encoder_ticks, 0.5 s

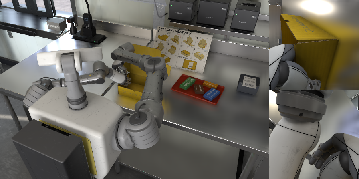R joints 94 8 -86 59 95 -52 -22, 710 191 84, 21 -22 -95, 7 98 -21, 39, tips 14 22 134, 25 77 136, 6 78 135, -11 78 131. L joints 38 49 -46 112 48 -47 -51, 699 172 38, 75 6 -66, 6 99 14, 4, tips 19 -49 132, 25 -71 135, 7 -69 135, -11 -66 131. Torso joints 735. Base. Camera -410 -446 973, 70 34 -62, 43 -90 -1
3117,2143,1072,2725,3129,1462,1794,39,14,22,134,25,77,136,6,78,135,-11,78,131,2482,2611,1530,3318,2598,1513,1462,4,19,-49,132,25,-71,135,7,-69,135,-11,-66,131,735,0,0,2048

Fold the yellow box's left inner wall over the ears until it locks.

3090,2143,1072,2721,3129,1485,1781,24,16,33,133,25,77,136,6,78,135,-11,78,131,2483,2612,1532,3319,2603,1515,1462,0,13,-65,124,23,-56,130,6,-61,132,-11,-61,129,733,0,0,2048
